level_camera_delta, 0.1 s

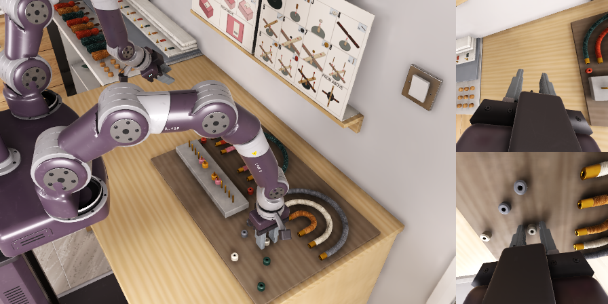R 106 946 688, 0 100 0, 86 0 51, 31. L -201 770 1230, 49 72 49, 30 39 -87, 36. Base. Camera 973, 0 67 74, 100 0 0

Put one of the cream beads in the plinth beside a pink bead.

R499503500500500500500 L500500500 B500500500
